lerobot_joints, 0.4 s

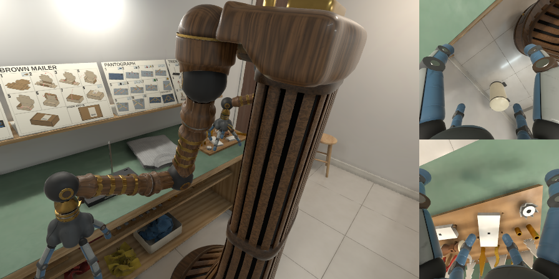R joints 100 72 -123 117 52 -68 12, 425 -524 55, 9 -5 -99, 95 31 7, 184, tips 0 -142 158, 140 0 161, 0 62 179, -62 0 179. L joints -46 21 114 123 -21 -113 12, 305 548 68, 0 0 -100, 0 -100 0, 195, tips 0 110 179, 110 0 179, 0 -110 179, -110 0 179. Torso joints 471. Base. Camera -283 774 791, 47 -76 -45, -82 -56 10
{"right_j1.pos": 100.2, "right_j2.pos": 72.1, "right_j3.pos": -122.9, "right_j4.pos": 117.4, "right_j5.pos": 52.1, "right_j6.pos": -68.0, "right_j7.pos": 11.9, "right_grip.pos": 94, "right_thumb_x.pos": 0.0, "right_thumb_y.pos": -141.5, "right_thumb_z.pos": 158.0, "right_index_x.pos": 140.1, "right_index_y.pos": 0.0, "right_index_z.pos": 160.8, "right_middle_x.pos": 0.0, "right_middle_y.pos": 62.1, "right_middle_z.pos": 178.8, "right_ring_x.pos": -62.2, "right_ring_y.pos": 0.0, "right_ring_z.pos": 178.8, "left_j1.pos": -45.6, "left_j2.pos": 20.9, "left_j3.pos": 113.8, "left_j4.pos": 123.1, "left_j5.pos": -20.7, "left_j6.pos": -112.9, "left_j7.pos": 11.9, "left_grip.pos": 100, "left_thumb_x.pos": 0.0, "left_thumb_y.pos": 109.7, "left_thumb_z.pos": 178.9, "left_index_x.pos": 109.8, "left_index_y.pos": 0.0, "left_index_z.pos": 178.8, "left_middle_x.pos": 0.0, "left_middle_y.pos": -109.8, "left_middle_z.pos": 178.8, "left_ring_x.pos": -109.8, "left_ring_y.pos": 0.0, "left_ring_z.pos": 178.8, "t1.pos": 471.0, "forward.pos": 0.0, "left.pos": 0.0, "turn_left.pos": 0.0}

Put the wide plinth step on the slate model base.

{"right_j1.pos": 100.0, "right_j2.pos": 70.9, "right_j3.pos": -123.9, "right_j4.pos": 115.7, "right_j5.pos": 51.0, "right_j6.pos": -67.1, "right_j7.pos": 11.5, "right_grip.pos": 94, "right_thumb_x.pos": 0.0, "right_thumb_y.pos": -142.0, "right_thumb_z.pos": 157.5, "right_index_x.pos": 140.1, "right_index_y.pos": 0.0, "right_index_z.pos": 160.9, "right_middle_x.pos": 0.0, "right_middle_y.pos": 62.7, "right_middle_z.pos": 179.2, "right_ring_x.pos": -62.7, "right_ring_y.pos": 0.0, "right_ring_z.pos": 179.2, "left_j1.pos": -45.6, "left_j2.pos": 20.9, "left_j3.pos": 113.8, "left_j4.pos": 123.1, "left_j5.pos": -20.7, "left_j6.pos": -112.9, "left_j7.pos": 11.9, "left_grip.pos": 100, "left_thumb_x.pos": 0.0, "left_thumb_y.pos": 109.7, "left_thumb_z.pos": 178.9, "left_index_x.pos": 109.8, "left_index_y.pos": 0.0, "left_index_z.pos": 178.8, "left_middle_x.pos": 0.0, "left_middle_y.pos": -109.8, "left_middle_z.pos": 178.8, "left_ring_x.pos": -109.8, "left_ring_y.pos": 0.0, "left_ring_z.pos": 178.8, "t1.pos": 471.0, "forward.pos": 0.1, "left.pos": 0.2, "turn_left.pos": 0.0}
